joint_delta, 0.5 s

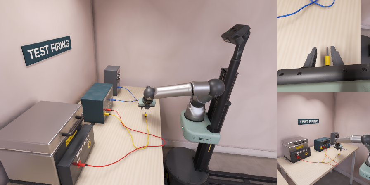R joints -91 52 -82 108 17 65 84, 449 154 61, 12 -57 -81, -98 -20 0, 35. Torso joints 394. Base. Camera 424 1134 658, 7 -90 -44, -99 -10 6

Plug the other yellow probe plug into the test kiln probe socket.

R497501502511501495501500 B500500500
